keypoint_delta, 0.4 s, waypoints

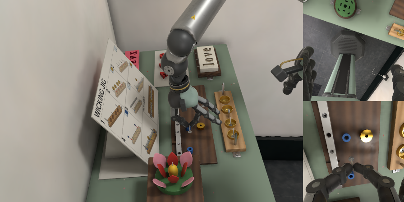R 36 719 749, 13 99 -1, 99 -13 -3, 0, tips 0 -10 145, 23 94 135, 0 6 147, -23 93 137. L 268 465 494, 0 100 0, -22 0 98, 126, tips 0 76 145, 23 -74 147, 0 -74 147, -23 -74 147. Base. Camera 800, -8 63 77, 99 12 0

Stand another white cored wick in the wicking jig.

R539502532500500500500500500t500503499i500501500m500495498r500504496 L500500500500500500500500500 B500500500
